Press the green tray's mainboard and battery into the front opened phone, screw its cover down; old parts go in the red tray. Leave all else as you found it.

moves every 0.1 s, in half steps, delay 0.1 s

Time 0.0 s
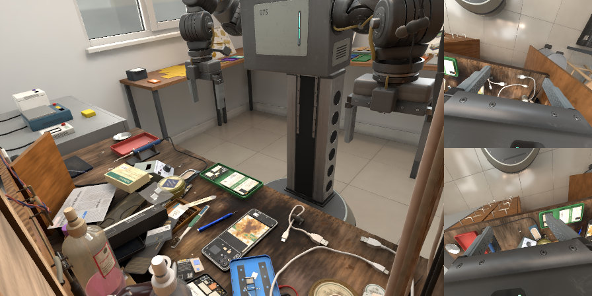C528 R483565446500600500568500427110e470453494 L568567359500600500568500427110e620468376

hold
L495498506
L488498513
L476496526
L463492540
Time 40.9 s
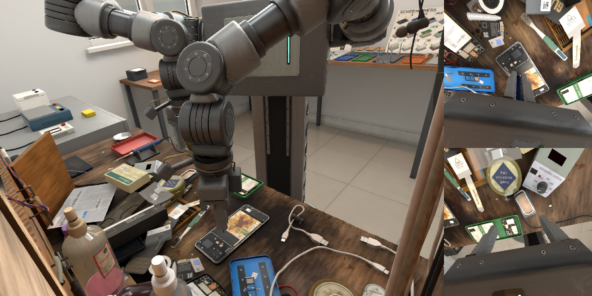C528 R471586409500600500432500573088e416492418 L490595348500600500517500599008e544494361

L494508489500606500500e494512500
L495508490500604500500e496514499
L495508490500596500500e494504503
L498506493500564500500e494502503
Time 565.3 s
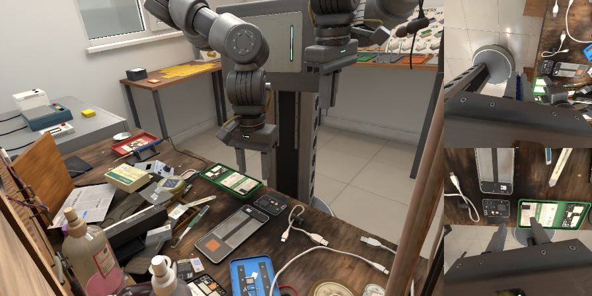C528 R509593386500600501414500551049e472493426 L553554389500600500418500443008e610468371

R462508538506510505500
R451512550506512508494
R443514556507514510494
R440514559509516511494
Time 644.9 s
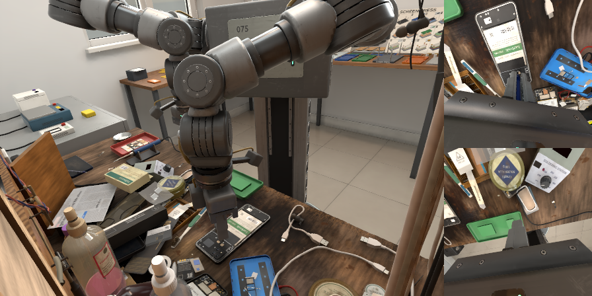C528 R474586409500600500432500574000e421488417 L489598345499600500515500401008e545505359

L500506500499614499500
L500506500500612500500e495488506
L500506500500614500500e499498501
L501506501500614500500e499506499
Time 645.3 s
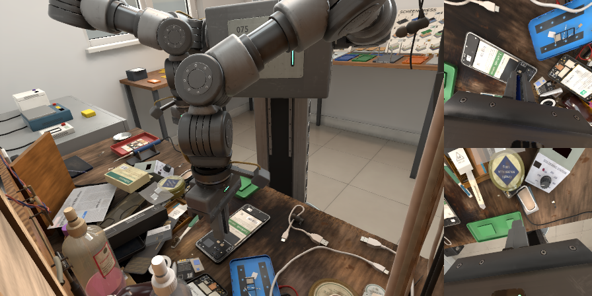C528 R474586409500600500432500574000e421488417 L489598345500600500440500420008e544501361

L501506501500614500500
L501506501500614500500e496500502
L501506501500604500500e497504500
L501506501500568500500
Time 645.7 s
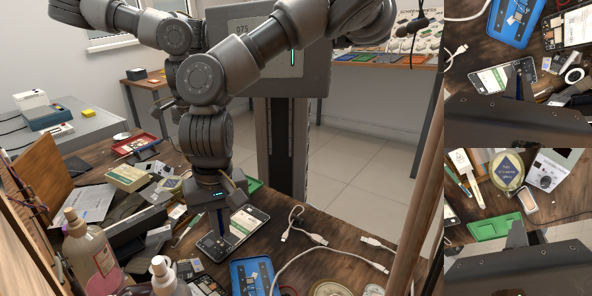C528 R474586409500600500432500574000e421488417 L489598345499600500401499487008e544500362

hold
hold
L501506501501502499500
hold
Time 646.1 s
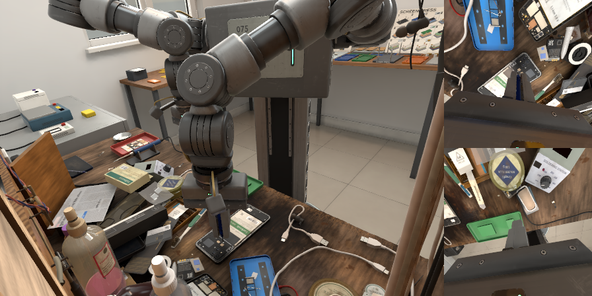C528 R474586409500600500432500574000e421488417 L489598345499600500401499516008e544500361

hold
L501506501500548500500e499508499
L501506501500594500500e500510497
L501506501500618500500e497504500
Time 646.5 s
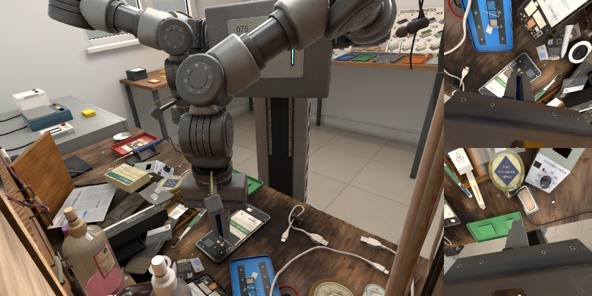C528 R474586409500600500432500574000e421488417 L489598345499600500404499527008e544500361

L501506501500620500500e497504500
L501506501500622500500e493506502
L501506501501620499500e496506502
L501506501500620500500e497504500
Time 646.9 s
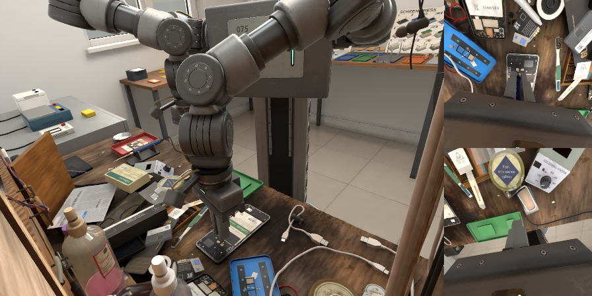C528 R474586409500600500432500574000e421488417 L489598345500600500465500594008e544500362

L501506501500620500500e499506499
L501506501500620500500e497504500
L501506501500620500500e496504502
L501506501499620499500e496504502
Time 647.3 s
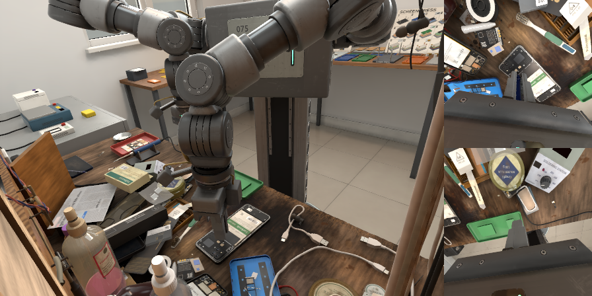C528 R474586409500600500432500574000e421488417 L489598345500600500537500593008e544500361

L500506500499612499500
L500506500501574499500
hold
hold
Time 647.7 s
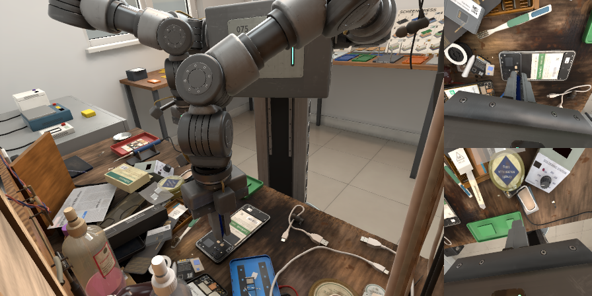C528 R474586409500600500432500574000e421488417 L489598345500600500589500545008e543499362

L501506501500502500500
hold
hold
L501500501
